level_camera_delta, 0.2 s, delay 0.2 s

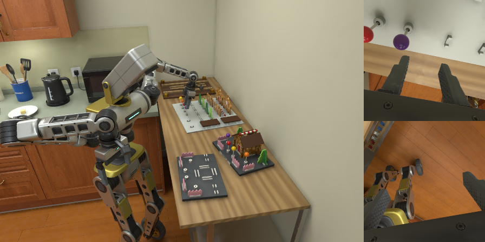R -251 612 699, 0 100 0, -49 0 -87, 110. L 6 805 1570, -24 97 -7, 25 -1 -97, 45. Base. Camera 914, -2 51 86, 100 3 0

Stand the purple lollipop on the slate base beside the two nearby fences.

R500500500 L500501539501499500500
